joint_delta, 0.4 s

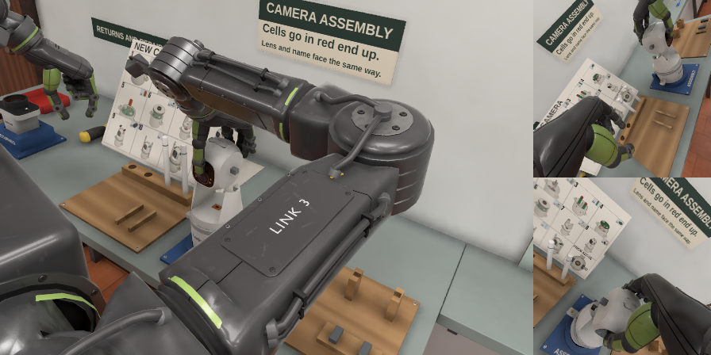R joints 102 1 -89 97 65 -84 86, 435 137 215, 0 2 -100, 97 23 0, 78, tips 17 5 125, 21 98 126, 4 98 125, -12 95 122, -28 96 107. L joints 131 109 -101 126 98 -83 -3, 313 407 236, 0 1 -100, -92 39 0, 15, tips 15 -26 124, 15 -68 126, 6 -43 74, -10 -40 66, -21 -39 60. Torso joints 456. Base. Camera 26 -361 608, 61 56 -55, 71 -70 7

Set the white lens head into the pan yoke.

R488502493505488509505485t499527498i499488502m501487500r500501500l500501500 L500500500500500500500501t500500500i500500500m500500500r500500500l500500500 B500500500
